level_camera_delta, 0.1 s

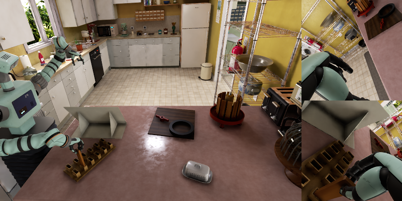R -449 720 727, -1 100 0, 55 0 84, 9, tips 13 28 104, 20 49 105, 6 50 105. L -604 424 1391, 0 100 1, -98 0 -21, 39, tips 13 -4 105, 13 -75 105, 5 -36 62. Base. Camera 879, -3 50 87, 100 5 0

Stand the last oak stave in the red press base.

R500500500500500500491t500506498i499496499m500498499 L500500500500500500500t500500500i500500500m500500500 B500500500
